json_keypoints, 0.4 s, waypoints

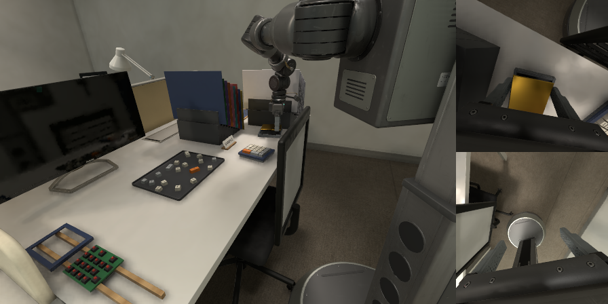R 351 -163 1034, 0 0 -100, 0 -100 0, 110. L 612 184 798, -1 1 -100, -94 35 1, 78. Camera -436 486 1184, 90 -4 -43, -7 -100 -6
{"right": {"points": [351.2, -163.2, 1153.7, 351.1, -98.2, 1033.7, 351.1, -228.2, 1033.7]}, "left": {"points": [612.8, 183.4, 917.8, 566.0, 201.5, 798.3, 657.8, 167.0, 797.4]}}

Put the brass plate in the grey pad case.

{"right": {"points": [351.0, -163.0, 1153.8, 351.0, -98.0, 1033.8, 351.0, -228.0, 1033.8]}, "left": {"points": [621.4, 204.4, 911.6, 568.6, 207.0, 795.3, 649.9, 173.7, 790.9]}}
